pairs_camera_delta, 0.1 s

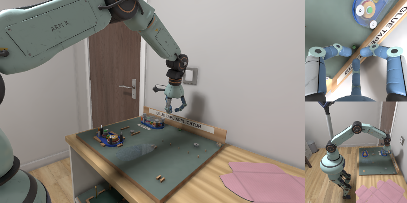R 100 49 818, -2 89 46, 57 -37 74, 21, tips 0 -19 133, 16 9 132, -16 9 133. Base. Camera 357, 4 -97 -23

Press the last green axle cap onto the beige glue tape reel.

position x=+37 y=+11 z=+14 rotation rx=+2.1 ry=+6.7 rz=+2.3 grip=+1 thumb thumb_x=+0 thumb_y=+0 thumb_z=+0 index index_x=+0 index_y=+0 index_z=+0 middle middle_x=+0 middle_y=+0 middle_z=+0 | base forward=+0 left=+0 turn_left=+0.0
